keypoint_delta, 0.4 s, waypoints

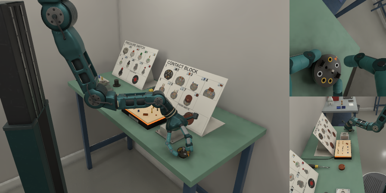R 166 612 760, 28 67 -69, -68 -37 -63, 53, tips 0 -42 153, 18 11 147, -37 21 152. Base. Camera 650, 0 43 90, 100 1 0

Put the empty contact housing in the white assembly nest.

R500500500520511519480489481t500491500i523513505m492504500 B500500500
